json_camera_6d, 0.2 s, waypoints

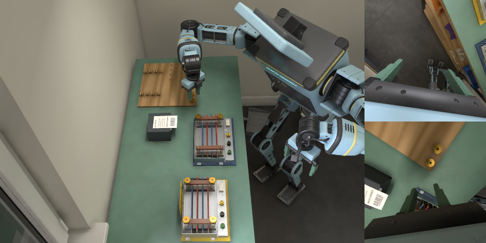R 57 -130 1856, 6 65 76, 73 -55 41, 42. L 452 160 1462, 7 64 76, -64 -55 53, 110. Base. Camera 1445, -7 -65 -76
{"right": {"position": [0.057, -0.130, 1.856], "rotation": [-0.683, -0.529, 0.504, 0.728, -0.551, 0.408], "gripper": 0.042}, "left": {"position": [0.452, 0.160, 1.462], "rotation": [-0.761, 0.531, -0.373, -0.645, -0.554, 0.526], "gripper": 0.110}, "base": [0.000, 0.000, 0.000]}

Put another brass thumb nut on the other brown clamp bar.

{"right": {"position": [0.050, -0.159, 1.897], "rotation": [-0.766, -0.452, 0.457, 0.639, -0.614, 0.464], "gripper": 0.042}, "left": {"position": [0.452, 0.160, 1.461], "rotation": [-0.761, 0.531, -0.374, -0.645, -0.554, 0.527], "gripper": 0.110}, "base": [0.000, 0.000, 0.000]}
